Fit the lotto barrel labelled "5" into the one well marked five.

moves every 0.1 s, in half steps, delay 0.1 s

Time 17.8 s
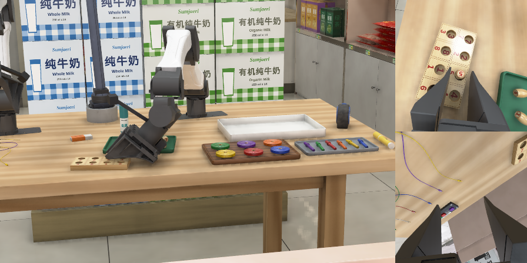C515 R373595664518589458591469472075 L439618649433574495490498600034

L510430501494498498500
L513418513494498500500
L518414526
L523420540
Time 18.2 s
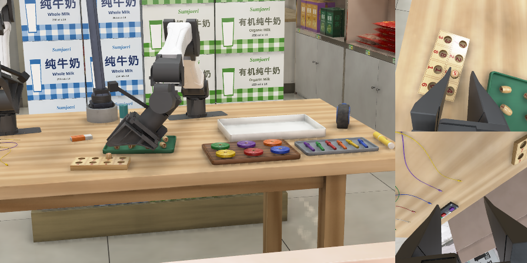C515 R373595664518589458591469472075 L440608652434575495490498599034

L524432548
L521452544502500500500
L515468533
hold
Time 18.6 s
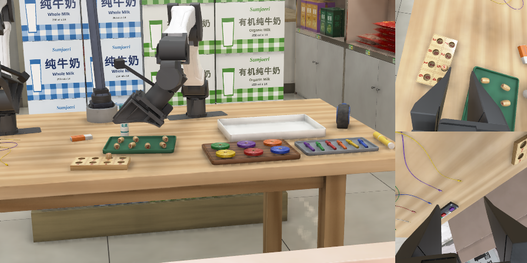C515 R373595664518589458591469472075 L444597659434575494489498599034

hold
L502486504498500502500
hold
hold
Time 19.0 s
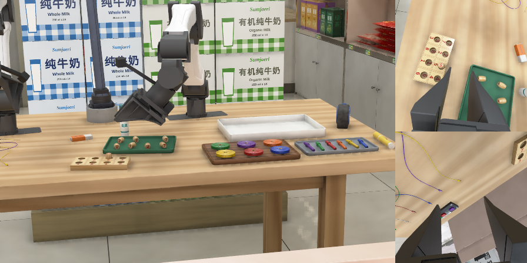C515 R373595664518589458591469472075 L445597661434575495489497599034

hold
hold
hold
hold
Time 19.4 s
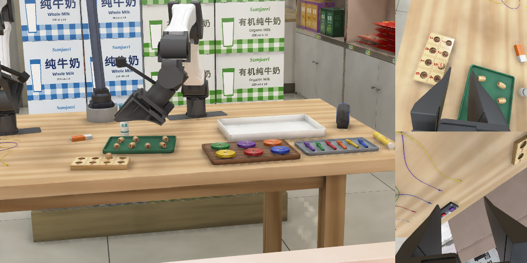C515 R373595664518589458591469472075 L445597661434575495489497599034

hold
hold
hold
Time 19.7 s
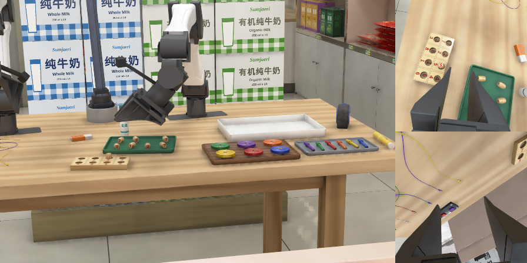C515 R373595664518589458591469472075 L445597661434575495489497599034

hold
hold
hold
hold
hold
hold
hold
L502486502
done
